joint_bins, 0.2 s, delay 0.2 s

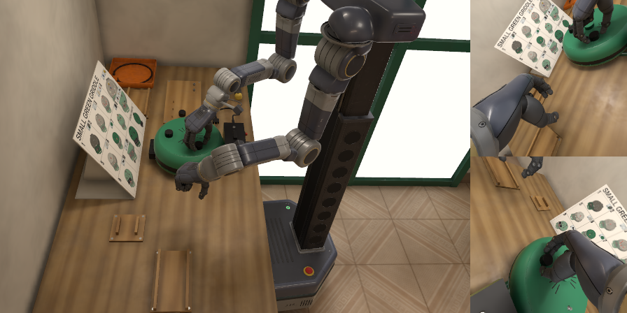R joints -38 5 1 95 -6 -63 10, 412 33 121, -1 -1 -100, 88 47 -1, 31, tips 15 24 125, 24 70 126, 7 70 125, -10 39 64, -21 40 57. L joints 23 15 5 91 34 -93 -67, 455 279 163, 0 0 -100, -72 70 0, 41, tips 15 -19 125, 24 -74 125, 6 -75 125, -10 -40 66, -21 -39 59. Torso joints 742. Base. Camera 544 1090 1092, -17 -70 -69, -98 17 8

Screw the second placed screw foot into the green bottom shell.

145 146 131 108 173 96 36 83 128 128 128 128 128 128 128 128 128 128 128 128 128 128 128 128 128 128 128 128 128 128 109 128 128 128 128 128 128 128 128 128 128 128 128 128 128 128 128 128 128 128
